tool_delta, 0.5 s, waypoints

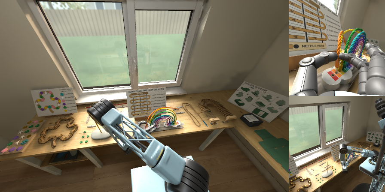R 23 813 554, 61 -16 78, 76 -17 -63, 2, tips 0 -10 159, 30 94 176, 0 15 162, -30 94 177. Base. Camera 905, 0 65 76, 100 0 0

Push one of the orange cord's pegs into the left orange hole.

R487500509500501500498t500508494i500500500m500485491r500500500 B500500500
